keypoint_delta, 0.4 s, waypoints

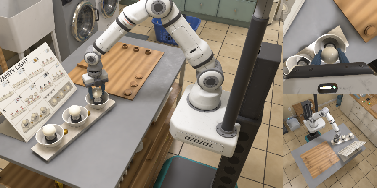R -201 909 1076, 0 100 0, 89 0 45, 50. Base. Camera 1015, 1 64 77, 100 -2 0

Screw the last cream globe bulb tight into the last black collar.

R501500498507501558493501443 B500500500
